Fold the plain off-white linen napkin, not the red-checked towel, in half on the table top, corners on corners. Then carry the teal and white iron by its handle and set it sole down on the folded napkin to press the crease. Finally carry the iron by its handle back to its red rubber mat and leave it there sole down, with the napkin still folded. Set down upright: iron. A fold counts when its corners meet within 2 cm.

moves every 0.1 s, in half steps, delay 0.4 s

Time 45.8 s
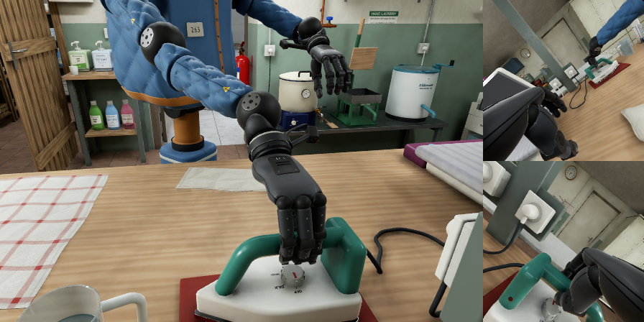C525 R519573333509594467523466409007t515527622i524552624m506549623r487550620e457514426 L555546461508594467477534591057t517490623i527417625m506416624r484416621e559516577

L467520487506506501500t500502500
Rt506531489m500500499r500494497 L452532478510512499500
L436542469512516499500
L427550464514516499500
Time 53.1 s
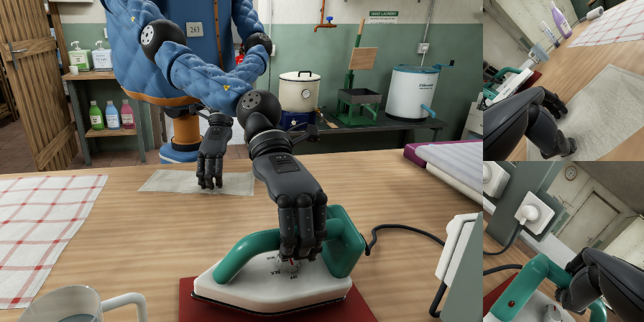C525 R519572333509594467523466409000t518533621i524549623m506545619r487546618e458513426 L478597431500600499518501598047t517485623i526422625m506421624r485427621e512524523

hold
hold
hold
hold
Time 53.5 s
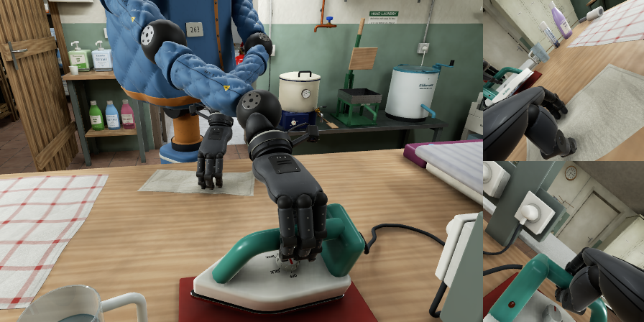C525 R519572333509594467523466409000t518534621i524548623m506545619r487546618e458513426 L478597431500600499518501598047t517485623i526422624m506422624r485428621e512524523

hold
hold
hold
hold
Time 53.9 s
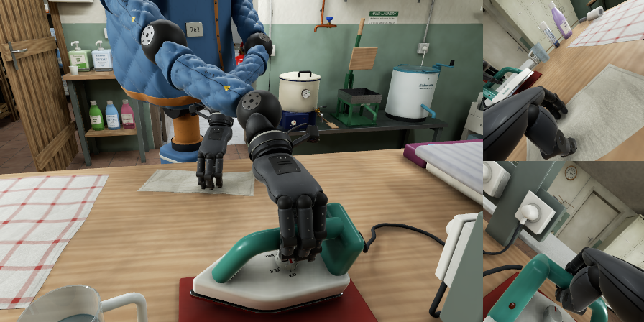C525 R519572333509594467523466409000t517534621i524548622m506545620r487546618e458513426 L478597431500600499518501598047t517485623i526422624m506422624r485428621e512524523

hold
hold
hold
hold
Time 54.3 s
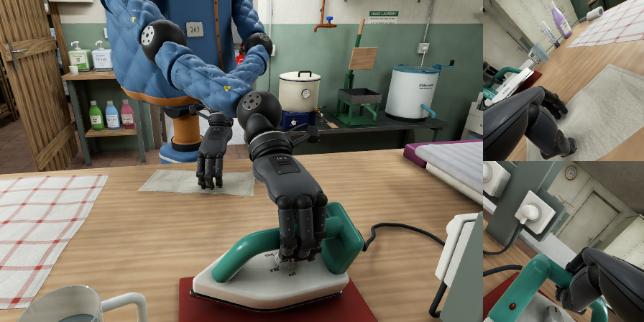C525 R519572333509594467523466409000t517534621i524547622m506545620r487546618e458513426 L478597431500600499518501598047t517485623i526422624m506422624r485428621e512524523

hold
hold
hold
hold
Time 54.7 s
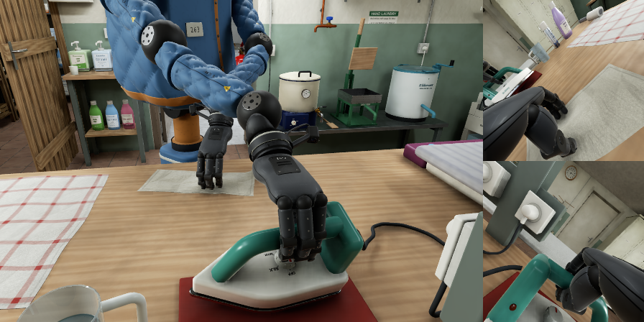C525 R519572333509594467523466409000t517535621i524547622m506545620r487546618e458513426 L478597431500600499518501598047t517485623i526422624m506422624r485428621e512524523

Rt504524492i498482492m500497499
R495508510t503517495i499488495m500498500 L501502506t500501500
R495508516500498502500t501505499i500496498m500499500r500499500 L501488508t500503500i500498500m500497500r500495501
R488504525500494502500t500500499i500499498m500502500r500501500 L503468510t500508500i501493500m500492500r499487501e517504509
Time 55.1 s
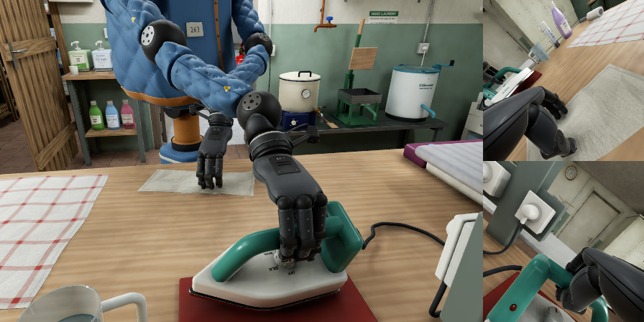C525 R519572333509594467523466409000t517535621i523547622m506545620r487546618e458513426 L478597431500600499518501598047t517485623i526422624m506422624r485428621e512524523

R486498529500494502500t500499499i500501499m500503500r500503500 L505440510t500509500i501489500m500489500r499484500e529504514
R486494529500494502500t500499500i500503500m500504500r500503500 L513426517498498500500t500508500r499488499e543494516
R488490527502494500500t500499500i500504501m500504501r500504501 L540428525494494499500t500504500e564488525
R486490525502494500500t500496500i501510501m500510501r499509501 L567440534492490501500
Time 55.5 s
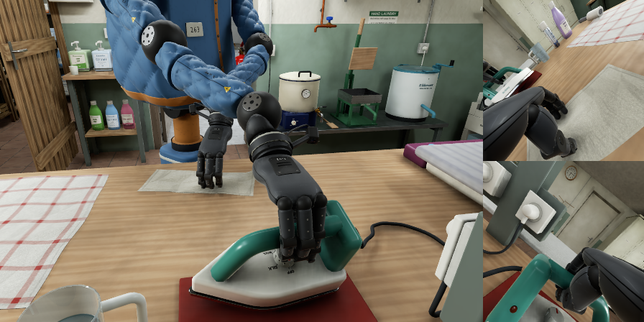C525 R519573333509594467523466409000t517534621i523547623m506544621r488545617e456515426 L478596432500600499518501598048t517486623i526422624m506422624r485427621e513524524

R486492523500494502500t499489501i502516501m500519503r499517502 L583450537490490501500
R486494523t499482501i503529500m500522503r498520502 L587456539488488501500
R488494523502496502500t499481500i502524501m500516502r498521502e485516509 L589458540488488501500
R490500523502494502500t500489500i501512501m500513501r499515501 L591460538488488501500
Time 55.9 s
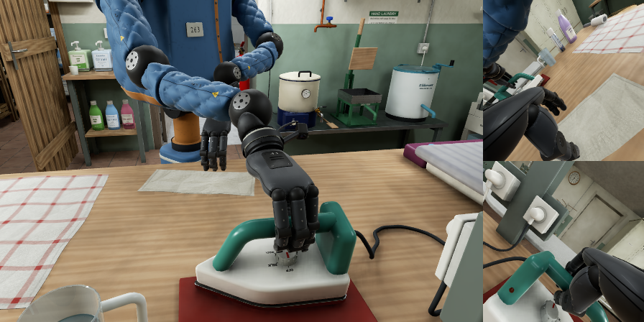C525 R518573339510594467528466410005t518528622i524551623m506548621r487548618e446526428 L483582435501600497516503599068t517495623i527412625m506411624r484411621e524523528

R492500523502494500500t500500501m500508501 L591458536488488499500
R490498521502496500500t500506501 L591458538488488499500
R492496521500496500500t500507500i500499500m500502500 L589458538488488501500
R494496520500496500500t500506500r500501500 L591460540488488501500
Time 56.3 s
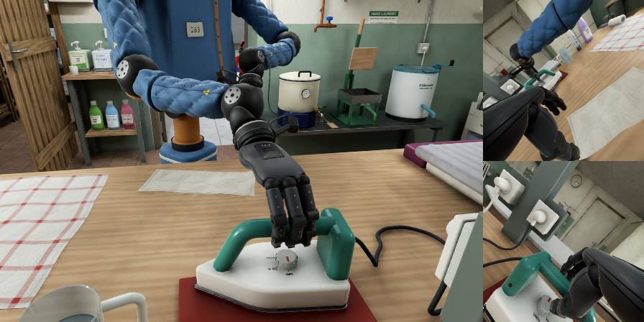C525 R515571342511594467531466411047t517510623i526577624m506570624r485570620e441531429 L502572443500599488507512599068t517496623i527411625m506411624r484411621e540523542

R497496514500496500500i500495500 L591460540488488501500
L587460537488488501500
Ri499493500 L579464535490490501500
Ri499492499 L568470530492490499500
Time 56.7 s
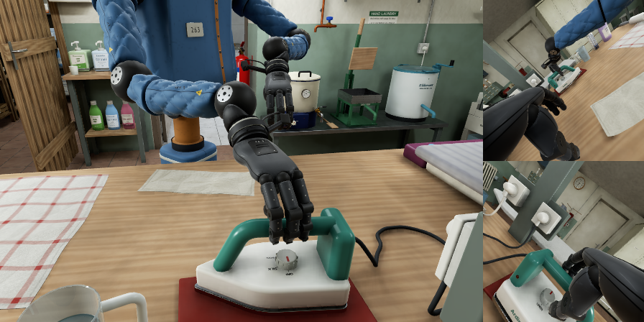C525 R514571346512594468534466412053t517511624i527583625m506578625r485578621e436534430 L522563450502598479498521598068t517496623i527411625m506411624r484411621e551521557

Ri499491499 L548476522494492499500
Ri499490499 L529484514496496500500
L513490507
Ri499491499 L504496504
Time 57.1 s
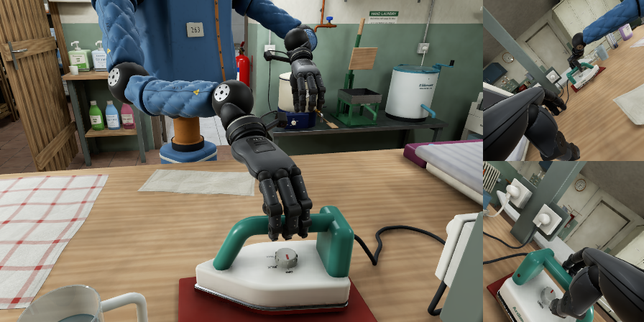C525 R514571347512594468536466413050t517515624i527583625m506579624r485579621e435535430 L541555458503595470489530595068t517496623i527411625m506411624r484411621e557518571

Ri499491499
Ri499490499
hold
hold
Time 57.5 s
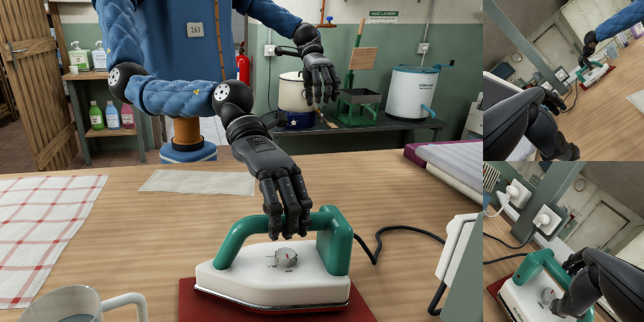C525 R514570347512594468535466413048t517515624i527581625m506579624r485579621e435535430 L549552461505594467486533593068t517496623i527411625m506411624r484411621e559517576

L498498504
Ri499491500
hold
Ri499491500
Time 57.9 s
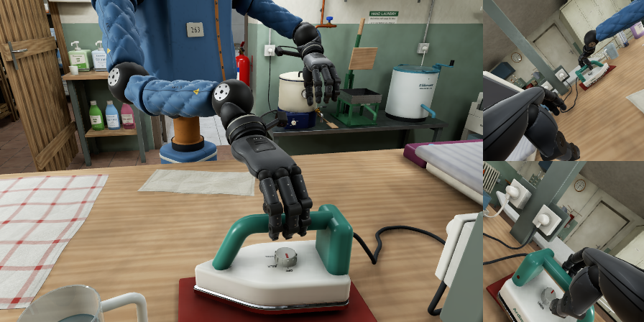C525 R514570347513594468535466413048t517515624i527580624m506579624r485579621e435535430 L549552461505594468486533593068t517496623i527411625m506411624r484411621e559517576

Ri499491499
hold
hold
Ri499493499
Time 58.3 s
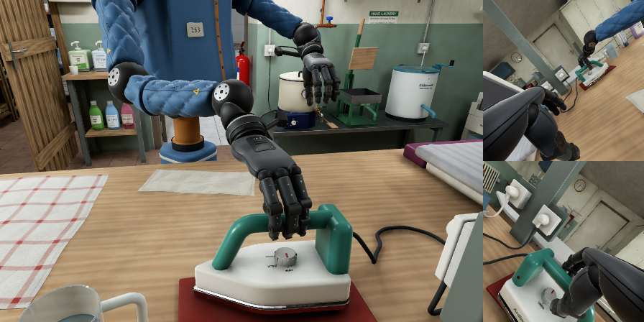C525 R514570347513594468535466413047t517515624i526579625m506579624r485579621e435535430 L549552461505594468486533593068t517496623i527411625m506411624r484411621e559517576

hold
hold
R502502504500504502500i499494499
R504502500500508502500
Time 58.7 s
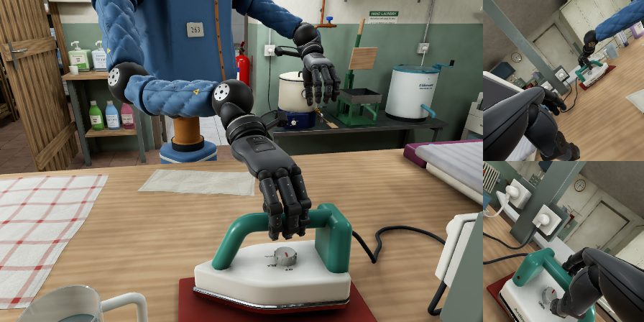C525 R514570347513594468535466413047t517515624i526577625m506579624r485579621e435535430 L549552461505594468486533593068t517496623i527411625m506411624r484411621e559517576

R504500498502510500500i500495499
R506496499502512500500
R506492495500512500500i500499500
R505494492498512500500i500501500
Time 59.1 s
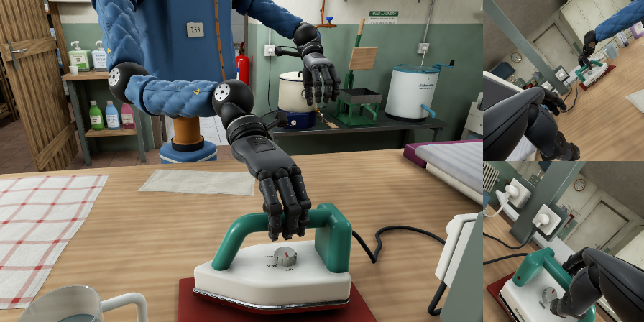C525 R514570347512594468534466413046t517515624i526577625m506579624r485579621e436535430 L549552461505594468486533593068t517496623i527411625m506411624r484411621e559517576

R505496492500512500500i500505501
R505494492500512500500i500505501
R504494494500510500500 L498498502
R504494498498508500500i500502500
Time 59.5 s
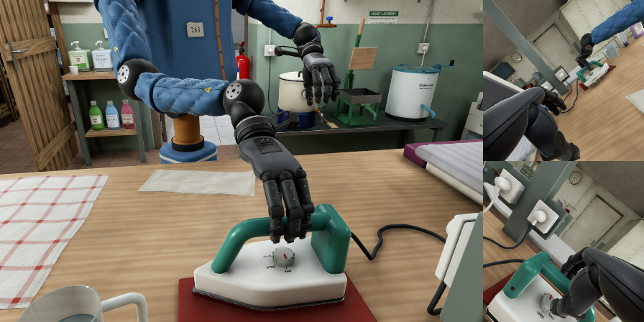C525 R515570345509594468527467410044t517515624i526573624m506579624r485579621e441533431 L549552461505594468486533593068t517496623i527411625m506411624r484411621e559517576

hold
R498496502500502500500
hold
hold
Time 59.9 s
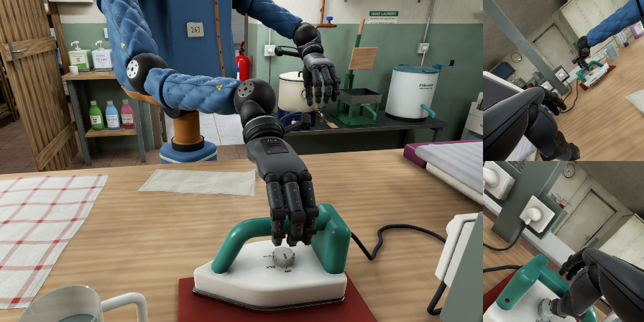C525 R516570343506594467519467408047t517515624i526578625m506579624r485579621e446530431 L549552461505594468486533593068t517496623i527411625m506411624r484411621e559517576

hold
hold
hold
R500496504
